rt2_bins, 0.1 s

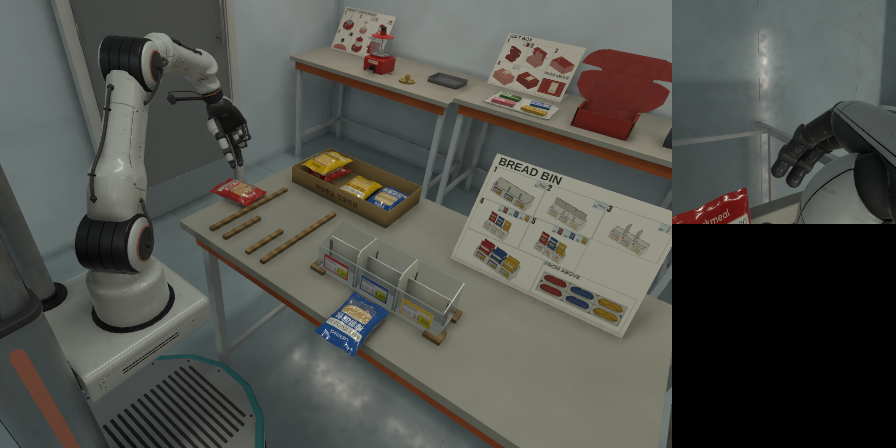R 576 257 70, -21 -65 -73, 66 45 -60, 51, tips 22 30 177, 33 102 178, 9 103 178, -14 57 94, -30 55 85. Base. Camera -212 -718 723, 67 46 -59, 61 -79 7

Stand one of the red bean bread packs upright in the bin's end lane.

0 126 131 125 121 137 137 158 128 128 128 128 128 128 128 128 128 128 128 128 128 128 128 128 128 128
